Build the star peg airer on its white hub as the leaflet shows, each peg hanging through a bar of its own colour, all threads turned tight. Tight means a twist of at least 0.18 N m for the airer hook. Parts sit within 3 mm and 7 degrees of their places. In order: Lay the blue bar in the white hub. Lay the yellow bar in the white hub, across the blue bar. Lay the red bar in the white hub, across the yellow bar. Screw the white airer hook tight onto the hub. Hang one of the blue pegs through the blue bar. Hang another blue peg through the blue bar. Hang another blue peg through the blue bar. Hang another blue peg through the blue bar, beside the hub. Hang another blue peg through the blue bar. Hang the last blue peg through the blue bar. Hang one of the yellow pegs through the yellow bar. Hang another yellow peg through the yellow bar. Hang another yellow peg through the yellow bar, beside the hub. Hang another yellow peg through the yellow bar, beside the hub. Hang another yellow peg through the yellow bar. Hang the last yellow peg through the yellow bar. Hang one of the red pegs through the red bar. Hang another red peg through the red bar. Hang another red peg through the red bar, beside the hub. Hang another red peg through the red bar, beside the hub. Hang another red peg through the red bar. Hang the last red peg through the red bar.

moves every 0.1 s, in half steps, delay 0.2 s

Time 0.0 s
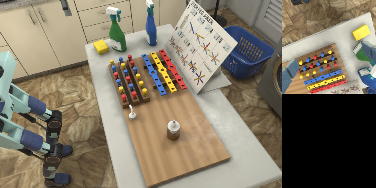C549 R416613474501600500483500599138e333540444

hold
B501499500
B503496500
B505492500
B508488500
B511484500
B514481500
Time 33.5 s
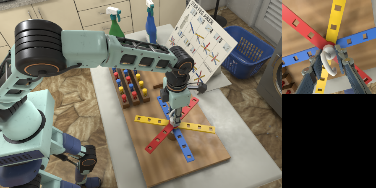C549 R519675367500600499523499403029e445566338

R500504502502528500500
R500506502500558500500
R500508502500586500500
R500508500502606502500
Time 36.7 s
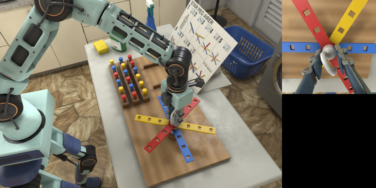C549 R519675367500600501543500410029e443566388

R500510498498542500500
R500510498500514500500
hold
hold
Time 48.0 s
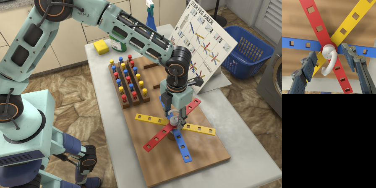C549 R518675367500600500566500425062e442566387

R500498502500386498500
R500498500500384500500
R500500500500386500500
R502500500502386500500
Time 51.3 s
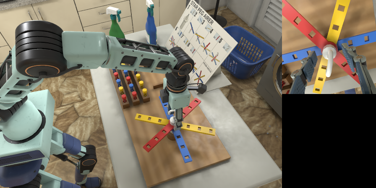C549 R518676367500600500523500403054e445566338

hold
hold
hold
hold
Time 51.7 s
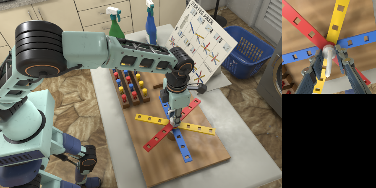C549 R518676367500600500522500403030e445566338

R500502500
R500504500500502500500
R500504498500518500500
R500504500500540500500
R500504500500566500500
R500504500498592500500
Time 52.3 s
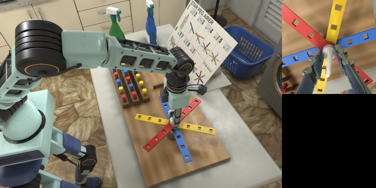C549 R518676367500600500513500401030e445566339

R500504500498604502500
R500504500498608502500
R500506498498610502500
R498506498498610502500
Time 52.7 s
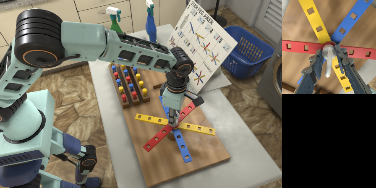C549 R519675367500600500438501421030e445563345

R498506498498610502500
R498506500498610502500
R498506500498610502500
R498506500499610504500
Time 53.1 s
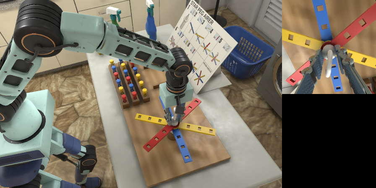C549 R519675367501600501402501482030e444561351

R498506500501608504500
R498506500501608504500
R498506500501612504500
R498506500501612504500
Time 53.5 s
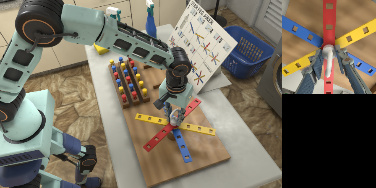C549 R519675367501600500427501568030e443560359

R496506501501610504500
R498506500502610502500
R498506502502610502500
R498506502502610502500
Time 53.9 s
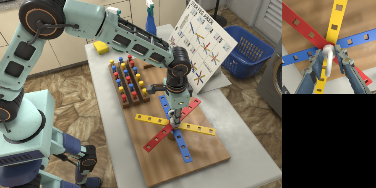C549 R519675367501600499491501600030e443560365

R498506502500610502500
R498506502500610502500
R498506502500612500500
R500506500500610500500
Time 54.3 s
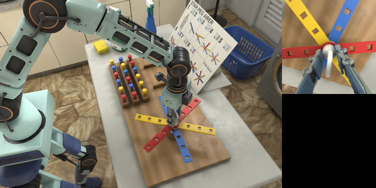C549 R518675367500600499567500574030e443561371

R500506500500602500500
R500506500500584500500
R500506500500564500500
R500506500500550500500
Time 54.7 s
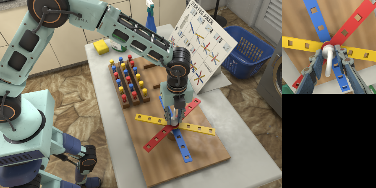C549 R518675367500600500600500500030e443563379

R500506500500538500500
R500506500500530500500
R500506500500528500500
R500506500498526500500
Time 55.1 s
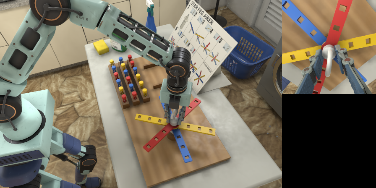C549 R518675367500600500595500469030e443564381

R500506500498526500500
R500506500500524500500
R500506500500524500500
R500506500500526500500
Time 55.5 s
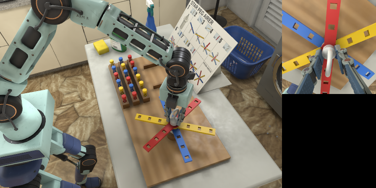C549 R518675367500600500588500452030e443564383

R500506500500526500500
R498506500500526500500
R498506500498532500500
R500506500498542500500
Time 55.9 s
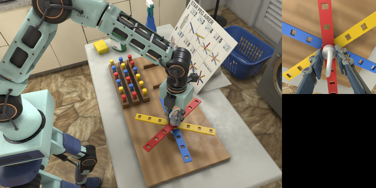C549 R518675367500600501577500436030e443564384

R500506500500548502500
R500506500500550502500
R498506500498552500500
R498506500498554500500
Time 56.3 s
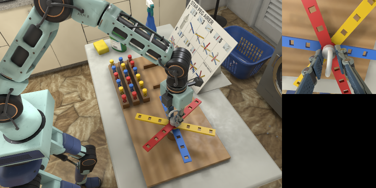C549 R519675367500600501556500417030e443565386

R500506500500554502500
R500506498500552502500
R500506500498552502500
R498506500498554502500
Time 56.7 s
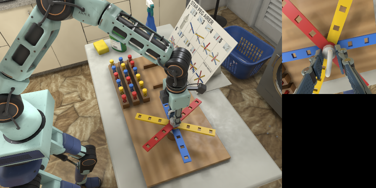C549 R518675367500600500521500402030e443567389

R498506498500544500500
hold
R500504500500510500500
hold
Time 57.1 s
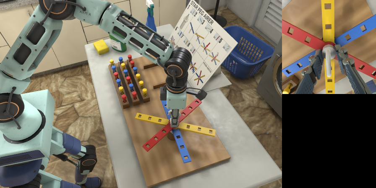C549 R518675367501600500491500400031e443569392

hold
R500504500500504502510
R500504500500504502506
hold
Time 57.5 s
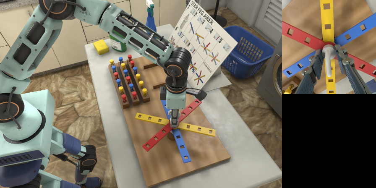C549 R518675367500600500489500401031e443569393

hold
R500480498
R500448500
R500416500500498500500
